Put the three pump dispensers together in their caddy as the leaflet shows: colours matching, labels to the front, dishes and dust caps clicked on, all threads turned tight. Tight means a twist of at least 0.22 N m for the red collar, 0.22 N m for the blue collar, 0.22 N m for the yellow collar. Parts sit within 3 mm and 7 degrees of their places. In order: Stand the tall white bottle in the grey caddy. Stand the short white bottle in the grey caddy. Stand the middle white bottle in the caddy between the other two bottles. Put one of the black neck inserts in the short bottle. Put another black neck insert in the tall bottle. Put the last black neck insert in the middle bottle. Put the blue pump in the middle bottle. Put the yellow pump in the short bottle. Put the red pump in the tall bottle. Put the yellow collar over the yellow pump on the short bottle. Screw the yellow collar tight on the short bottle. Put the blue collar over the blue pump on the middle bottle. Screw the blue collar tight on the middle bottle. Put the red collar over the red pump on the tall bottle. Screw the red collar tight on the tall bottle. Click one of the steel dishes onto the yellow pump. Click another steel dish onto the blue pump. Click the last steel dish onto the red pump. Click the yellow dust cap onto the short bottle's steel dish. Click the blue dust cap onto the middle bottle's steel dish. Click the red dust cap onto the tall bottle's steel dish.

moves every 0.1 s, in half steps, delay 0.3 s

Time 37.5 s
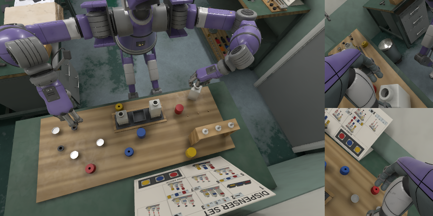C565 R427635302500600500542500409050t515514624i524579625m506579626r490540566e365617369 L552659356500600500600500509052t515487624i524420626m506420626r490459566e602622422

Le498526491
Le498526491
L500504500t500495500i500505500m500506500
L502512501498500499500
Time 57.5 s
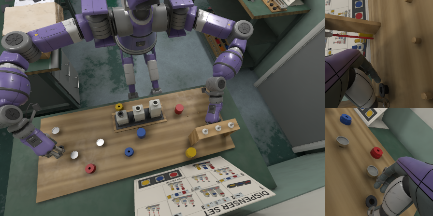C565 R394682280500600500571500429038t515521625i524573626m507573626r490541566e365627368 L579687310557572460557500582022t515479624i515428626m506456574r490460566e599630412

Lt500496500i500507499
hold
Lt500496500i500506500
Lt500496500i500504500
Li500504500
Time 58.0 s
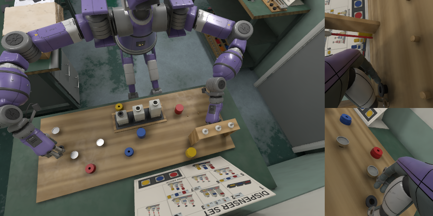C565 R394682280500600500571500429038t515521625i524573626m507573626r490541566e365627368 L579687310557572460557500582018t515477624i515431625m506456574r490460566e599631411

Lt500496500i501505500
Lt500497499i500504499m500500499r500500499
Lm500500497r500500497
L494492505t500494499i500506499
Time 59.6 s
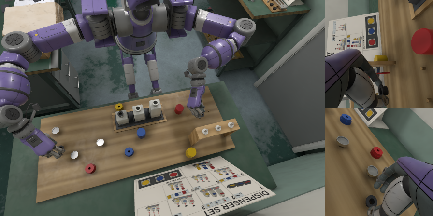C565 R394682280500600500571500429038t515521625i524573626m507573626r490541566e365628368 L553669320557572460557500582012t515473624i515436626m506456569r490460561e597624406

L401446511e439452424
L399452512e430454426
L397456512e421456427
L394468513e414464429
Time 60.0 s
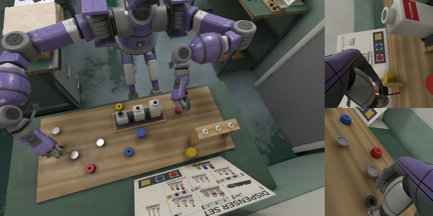C565 R394682280500600500571500429038t515521625i524573626m507573626r490541566e365627368 L531656323557572460557500582012t515473624i515436626m506456569r490460561e589616391

L397480512e408470436
L409498511e416482446
L435512508
L463518506
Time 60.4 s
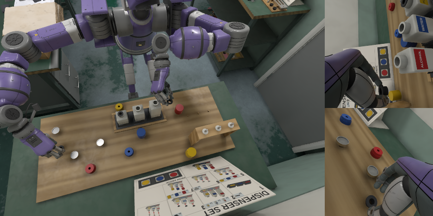C565 R394682280500600500571500429038t515521625i524573626m507573626r490541566e365627368 L512648325557572460557500582012t515473624i515436626m506456569r490460561e573607376

hold
hold
hold
hold
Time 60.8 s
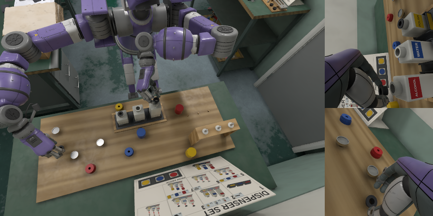C565 R394682280500600500571500429038t515521625i524573626m507573626r490541566e365628368 L497650327557572460557500582012t515473624i515436626m506456569r490460561e559605367

L501502498505500512500
L501506498510500524500
L503508497515500527500
L503508497514500525500
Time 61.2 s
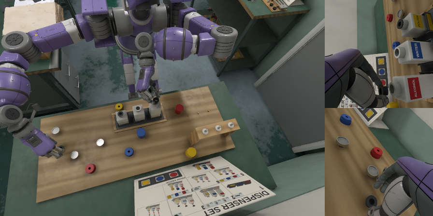C565 R394682280500600500571500429038t515521625i524573626m507573626r490541566e365628368 L498650327557572460557500582012t515473624i515436626m506456569r490460561e559606367

L503508497510500515500
L501508498
L502506499
L505504497
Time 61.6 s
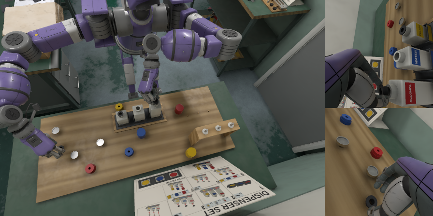C565 R394682280500600500571500429038t515521625i524573626m507573626r490541566e365628368 L497652327543584468557503582012t515473624i515436626m506456569r490460561e565610369

L502504499495500490500
L498506501487500482500
L490508505482500476500
L492508506484500477500
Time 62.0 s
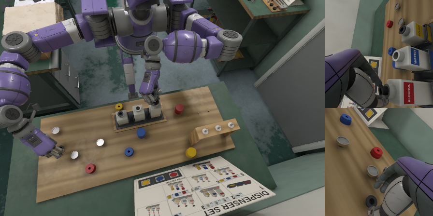C565 R394682280500600500571500429038t515521625i524573626m507573626r490541566e365628368 L498653326542585468557502582012t515473624i515436626m506456569r490460561e567612370

L495506503490500485500e474482490
hold
hold
hold
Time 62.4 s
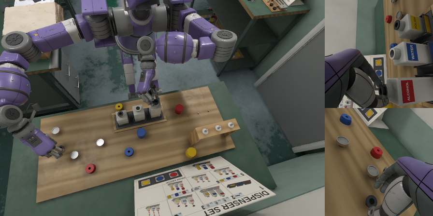C565 R394682280500600500571500429038t515521625i524573626m507573626r490541566e365628368 L497654327554574460557502582012t515473624i515436626m506456569r490460561e561610367

R498508501t500501500i500499500m500499500 L500500500502498501500t500498499i500503499
R498518501 Lt500499500i500501500
R498524501 Lt500501500i500499500
R498522501 Lt500501500i500498500
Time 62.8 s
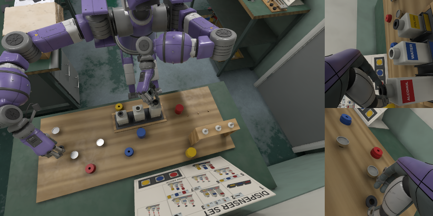C565 R394682280500600500571500429038t515521625i524573626m507573626r490541566e365628368 L497654327556572459557502582012t515473624i515436626m506456569r490460561e559608367

R499518502 Lt500502500i500497500
R500512500 Lt500503500i499497500
Lt500506500i499492500m500500502r500500502
Lt500503500i500494499m500501503r500500503
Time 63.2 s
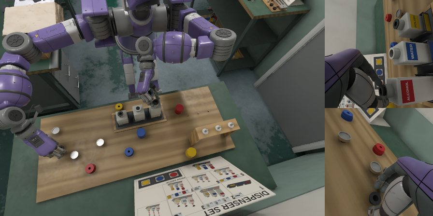C565 R393686281500600500571500429036t516521625i524572626m507572626r490541566e365629368 L497654327556573460556502583014t515475625i515435626m506456569r490460561e559608366

Lt500501500i500497499m500501503r500500504
Lm500500502
Rt499504500i500496500m500497500 Lt500501500i500498500m500500502
Rt499509500i500491500m500491500 Lt500507500i500493500m500499502r500500501
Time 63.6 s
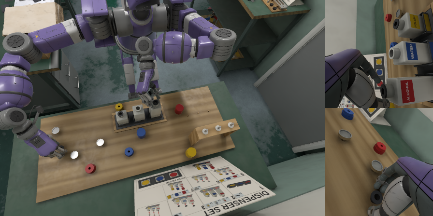C565 R393687281500600500571500429036t516521625i524572626m507572626r490541566e365629368 L497654327556573460556502583022t515479625i515428626m507457571r490460563e559608366

Rt500503499i500498499m500498499
Rt500506499i500497499m500497499r500500498
Rt500504500i500495500m500495500r500499500
Rt500503500i500497500m500496500
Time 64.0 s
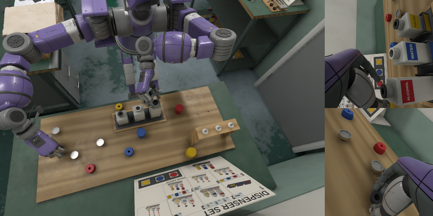C565 R393687281500600500571500429028t515525625i524568626m507569626r490541566e365629368 L497654327556573460556502583025t515481625i515425625m507457574r490460566e559608366

Rt500499500i500501500m500501500r500500501
Rt501504498i499500499m500500499r500501499
R501496502t501505499r500500497 L502496501
R514480508i500498500m500498500r500500497 L516484503501496502500
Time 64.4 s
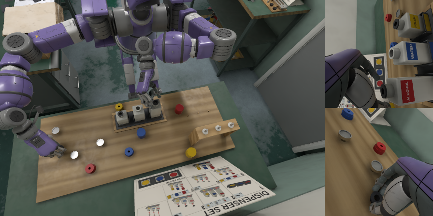C565 R393687281500600500571500429021t515528625i524565625m507565625r490540566e365629368 L497654327556573460556502583032t514485625i515421625m507456574r490460566e559608366

R531460515t500503500r500500497 L536468506503492505500
R555444526 L565458513505488510500
R575438536i499497499m500497499r500501498 L587456517508484515500
R588436542t500504499 L603460519511482520500
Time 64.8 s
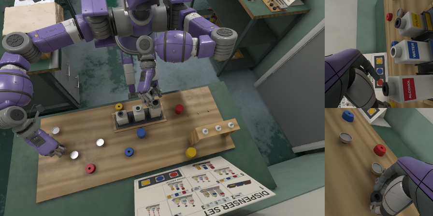C565 R394686281500600500571500429021t515530624i524566625m507566625r490540564e364629368 L498653327556573461556502583032t515485625i515421625m507456574r490460566e560608367

R588436542 L605468518511482520500e589508582
R588438542 L607474519511480520500e583510589
R592438543 L609476519509478519500e575514593
R591448545 L609480519508476523500e568522597
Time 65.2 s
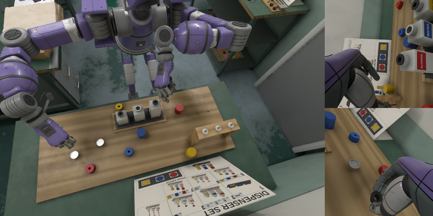C565 R410672289500600500571500429021t515529624i523565625m507565625r490541561e362627372 L517644331551582472546503589032t515486625i515421625m507456574r490460566e575607378

R595450546e515480477 L613480520506474529500e561526605
R597458547e519476472 L611482520506472531500
R599464547e525476465 L611484520505470533500
R603476549e531478459 L613486520507470533500
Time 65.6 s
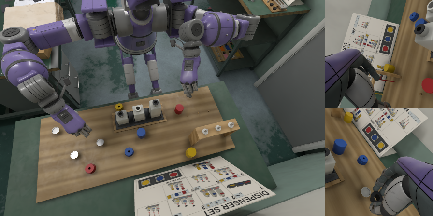C565 R429660298500600500571500429021t515529624i523565625m507565625r490541561e363624370 L539640336540590484530503595032t515486625i515421625m507456574r490460566e591610397

R603482549e538472455 L613488520508472531500
R603488549 L607488519506474529500
R604494549 L599490518504474528500
R603498549501498498500 L579492515502480521500
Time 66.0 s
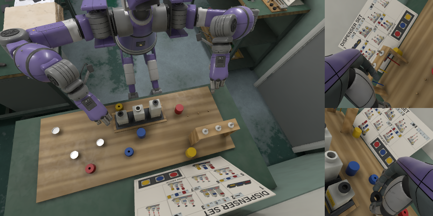C565 R449654308500600500571500429021t515529624i523565625m507565625r490541561e368620364 L561637340520598495510503599032t515486625i515421625m507456574r490460566e600616418

R593502546 L555496512502486515500
R573512536 L529496506502492509500
R547520524e536488475
R524516511e520494487
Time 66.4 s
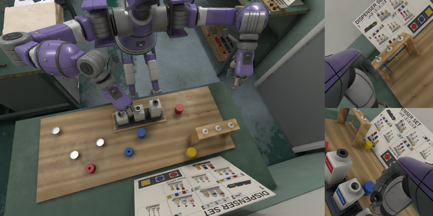C565 R470652318500600500571500430021t515529624i523565625m507565625r490541561e378614353 L579635344502600499494501600032t515486625i515421625m507456574r490460566e602620430

R507506504500500500500 L498500499
hold
hold
R497502497507500492500
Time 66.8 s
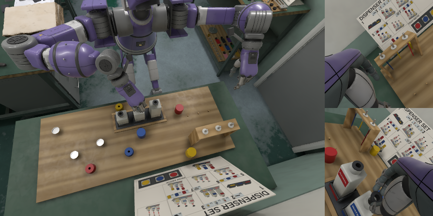C565 R479655322500600500571500430021t515529624i523565625m507565625r490541561e386611347 L581635344500600500491500600032t515486625i515421625m507456574r490460566e602620432

R493504494514500481500
R492508491519500476500
R493512494519500478500
R497512497512500487500
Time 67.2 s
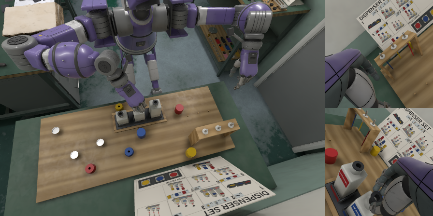C565 R479656322504600503571499430021t515529624i523565625m507565625r490541561e386612347 L581635344500600500491500600032t515486625i515421625m507456574r490460566e602620432

R500508500
R499506498
R497504497499500502500
R499502498491502508500
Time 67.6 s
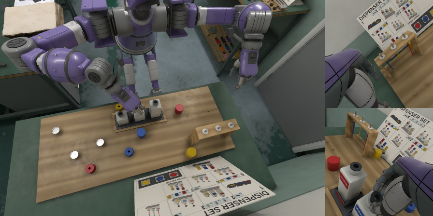C565 R478658321516598513571498430021t515529624i523565625m507565625r490541561e381617350 L581635344500600500491500600032t515486625i515421625m507456574r490460566e602620432

R503502503483500516500
R507502506479500521500
R508504509481500522500
R505502506488500513500
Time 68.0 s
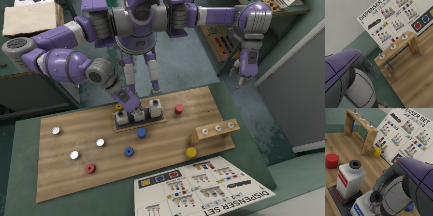C565 R478658321512599509571498429021t515529624i523565625m507565625r490541561e381617350 L581635344500600500491500600032t515486625i515421625m507456574r490460566e602620432

R501502502
hold
hold
R500500500500498500500t499504499i500499500
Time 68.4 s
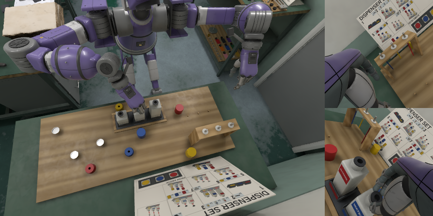C565 R479659321501600499571498430021t515529624i523565625m507565625r490541561e386614347 L581635344500600500491500600032t515486625i515421625m507456574r490460566e602620432

R500500500500496500500t500501500m500499500
Rt500499500i500501500m500501500
Rt500498500i500501500
Rt500498500i500502500m500502500
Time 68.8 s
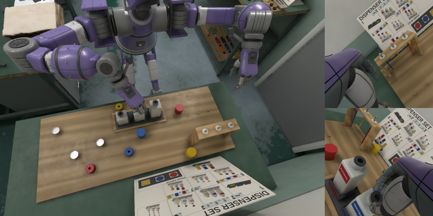C565 R479659321501600498572498430021t514529624i523565625m507565625r490541561e385614347 L581635344500600500491500600032t515486625i515421625m507456574r490460566e602620432

Rt500498500i500503500m500503500
Rt501494500i500506500m500506500r500500501
Rt501489500i500511500m500511500r500499503
Rt500489500i500510500m500510500r500499504
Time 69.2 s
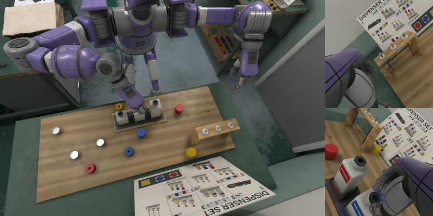C565 R479659321501600498572498431024t514527624i524567625m507566625r490541561e385614347 L581635344500600500491500600032t515486625i515421625m507456574r490460566e602620432

R498496499t500493500i500506500
R483480493500504500500r500500502e486488513
R461464484500508500500e472486525
R434450475500512500500r500500501e455492539 L500500500
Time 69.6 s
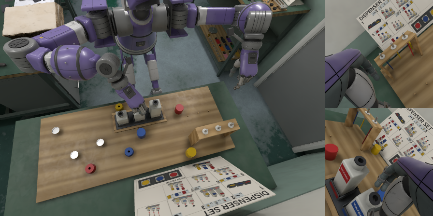C565 R479659321501600498572498431047t515516625i524578625m507578625r490540564e385614347 L581635344500600500491500600032t515486625i515421625m507456574r490460566e602620432

R413444469502516501500e449498548
R402448463502520501500
R399450462500520500500
R395454459500520500500
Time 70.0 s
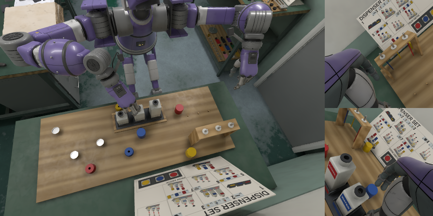C565 R471653318501600498569498427050t515515625i524579625m507579625r490540566e380613351 L581635344500600500491500600032t515486625i515421625m507456574r490460566e602620432

R395460461501522502500
R395464459501522502500
R402468463502522501500
R421476471502518501500
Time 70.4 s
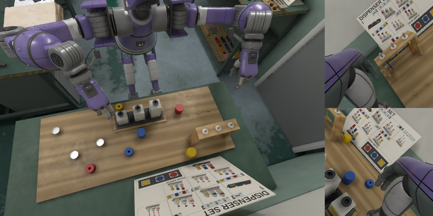C565 R448641310501600499556499417050t515514625i524579625m507579625r490540566e370615362 L581635344500600500491500600032t515486625i515421625m507456574r490460566e602620432

R444484479499512502500
R470492487499506502500
R489496495
hold
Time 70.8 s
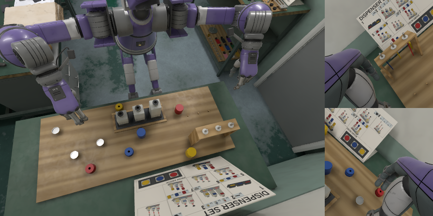C565 R429635303501600500544500410050t515514625i524579625m507579625r490540566e365617368 L581635344500600500491500600032t515486625i515421625m507456574r490460566e602620432

hold
B500498500
B500492500
B500484500
B500476500
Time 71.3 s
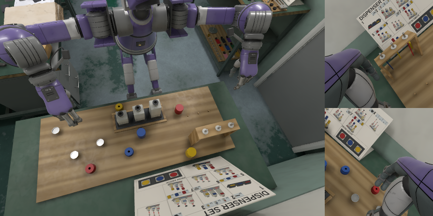C565 R427635302500600500543500410050t515514625i524579625m507579625r490540566e365617369 L581635344500600500491500600032t515486625i515421625m507456574r490460566e602620432

B500471500
B501468500
B501467500
B501468500
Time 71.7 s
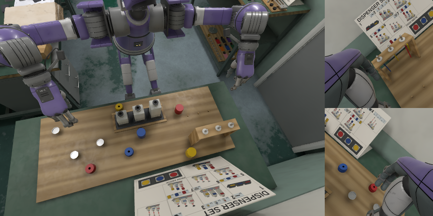C565 R422635301500600500543500410050t515514625i524579625m507579625r490540566e359617367 L576635343499600500491500600032t515486625i515421625m507456574r490460566e597620430

B500473500
B500479500
B500488500
R504500501
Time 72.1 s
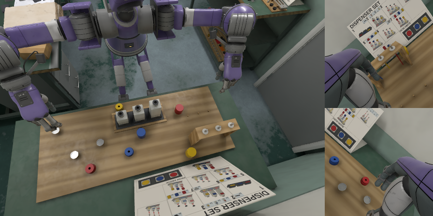C565 R409635297500600500543500410050t515514625i524579625m507579625r490540566e347617364 L563635339500600500491500600032t515486625i515421625m507456574r490460566e584620426

hold
hold
hold
hold
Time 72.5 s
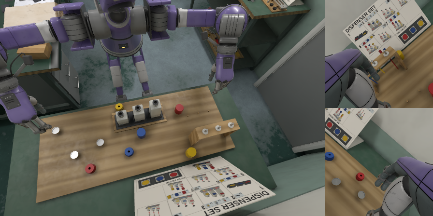C565 R403635295500600500543500410050t515514625i524579625m507579625r490540566e341617362 L557635337500600500491500600032t515486625i515421625m507456574r490460566e578620425

hold
hold
hold
Lt500502500i501497500m500500502
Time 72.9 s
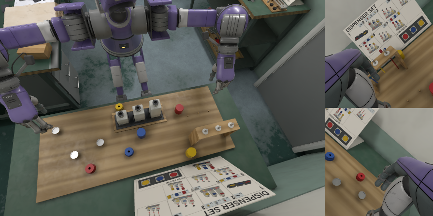C565 R403635296500600500543500410050t515514625i524579625m507579625r490540566e341617362 L558635338500600500491500600032t515486625i515421625m507456574r490460566e579620425

Lt500509501i503489502m499498518
Lt500518501i505482501m498481539
Lt501522498i506483499m499449545
Lt501517497i506486497m501446530
Li504491498m502465510
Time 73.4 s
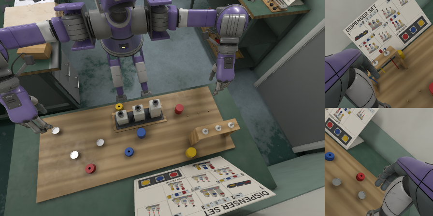C565 R403635296500600500543500410050t515514625i524579625m507579625r490540566e341617362 L558635338500600500491500600042t514492625i517412627m506456587r490460566e579620425

Lm501482500
hold
hold
L512500481t500494502i500502501m500501500
